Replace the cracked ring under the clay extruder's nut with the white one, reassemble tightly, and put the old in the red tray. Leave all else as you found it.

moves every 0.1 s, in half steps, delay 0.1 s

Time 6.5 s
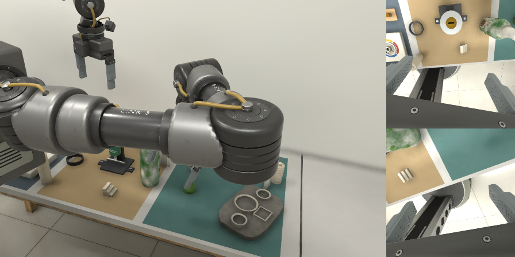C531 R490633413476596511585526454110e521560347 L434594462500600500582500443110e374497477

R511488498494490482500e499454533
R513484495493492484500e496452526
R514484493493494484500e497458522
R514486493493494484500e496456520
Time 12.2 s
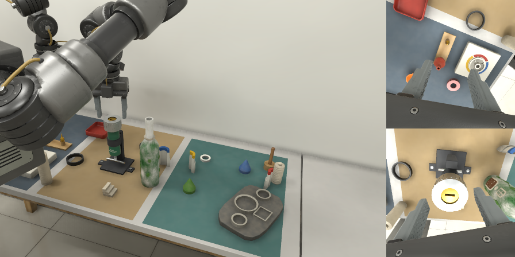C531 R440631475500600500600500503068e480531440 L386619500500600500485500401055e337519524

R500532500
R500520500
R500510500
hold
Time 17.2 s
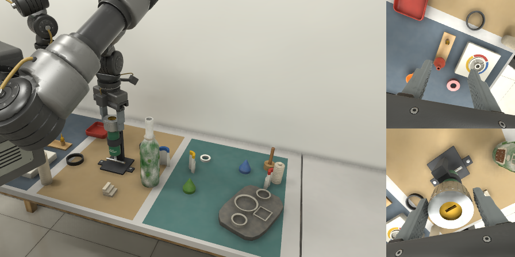C531 R440637475500600500580500441066e471524442 L386619500500600500485500401055e337519524

R500500500500566500500
R500500500502600500500e512510501
R500500500502612500500
R500500498500616500500
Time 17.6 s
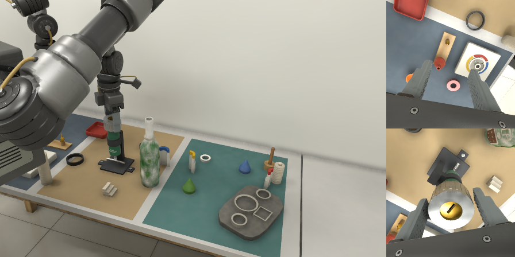C531 R440637475500600501534500406066e473526442 L386619500501600500485500401055e337519524

R500500498500616500500
R500498500500614500500e513512499
R500500500502614500500
R500500500502614500500
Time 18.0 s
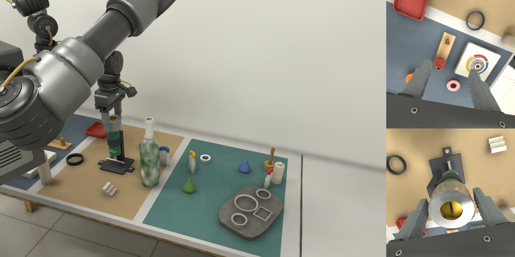C531 R440637475500600500465500406066e476528442 L386619500500600500485500401055e337519524

R498500500500614500500e512514501
R500500500500614502500
R500500500500616500500
R500500500500614500500e508512500
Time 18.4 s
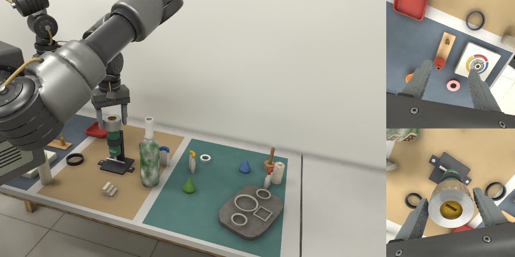C531 R440637475500600500405500470066e479533442 L386619500501600500485500401055e337519524

R500500500500614500500
R500500500502614500500
R500500500502614500500
R500500498500614500500e508512502
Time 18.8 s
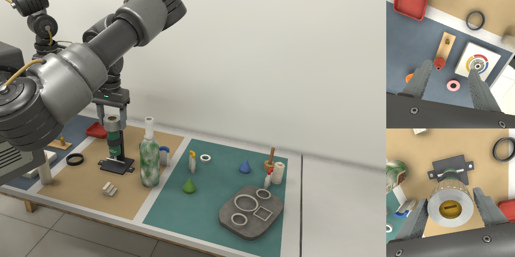C531 R440637475500600501412500548066e481536442 L386619500501600500485500401055e337519524

R500500498500614500500
R498500500500614500500
R498500500500616500500e508514500
R500500500500616500500
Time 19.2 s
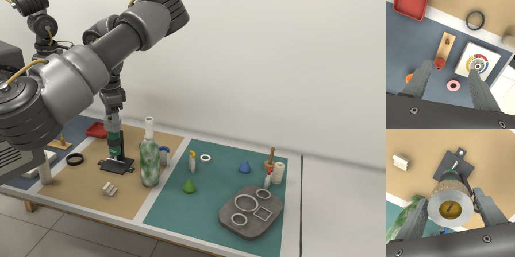C531 R440637475500600500473500596066e483539442 L386619500500600500485500401055e337519524

R500500500500614500500
R500500500500612500500e508516502
R500500500502614500500
R500500500502616500500e506510499
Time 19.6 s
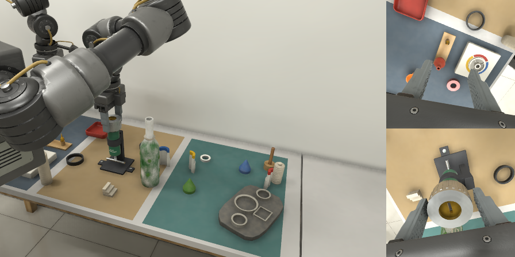C531 R440637475501600500550499586066e484542442 L386619500501600500485500401055e337519524

R500500498500616502500
R500498500500614502500
R500500500500616500500
R500500500500590500500e502510502
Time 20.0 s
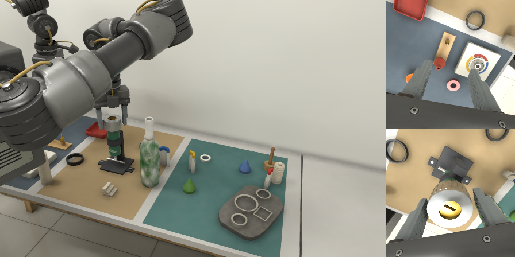C531 R440637475500600500597500524066e486545442 L386619500500600500485500401055e337519524

R500500500500548500500
hold
hold
hold
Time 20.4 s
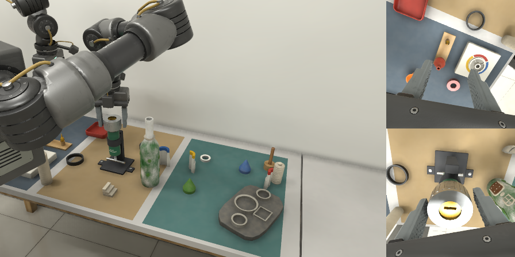C531 R440637475500600500600500503066e486545442 L386619500500600500485500401055e337519524

R500500500500500500460
R500500500500500500460
R500500500500500500460
hold
R502500498500500500460
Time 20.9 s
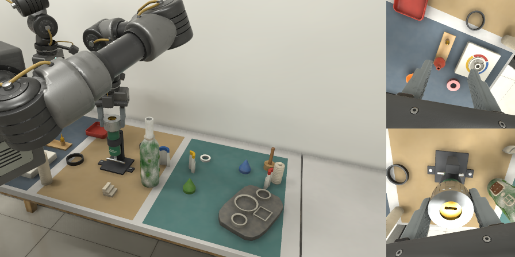C531 R439637475500600500600500503055e486545442 L386619500501600500485500401055e337519524

R502500498500500500490
R502500498500476500490
R502500498500434500490
R502500498500400498500e494484499
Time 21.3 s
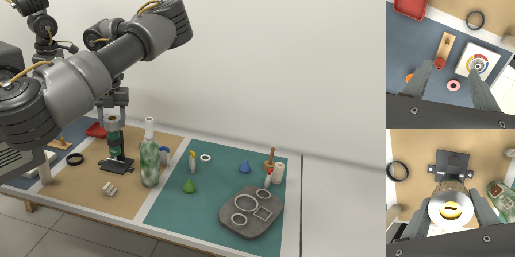C531 R439637475500600500598500522055e486545442 L386619500501600500485500401055e337519524

R502500498500386498500
R502500498500384498500
R502500498500384498500e492482500
R502500500500384498500
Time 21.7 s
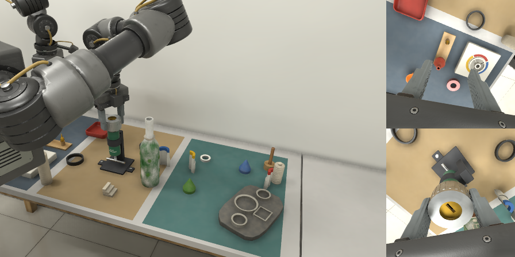C531 R439637475500600500553500585055e485542442 L386619500501600500485500401055e337519524

R502500500500384498500
R502500500500384498500e492482498
R504500501500386498500
R504500501500386500500
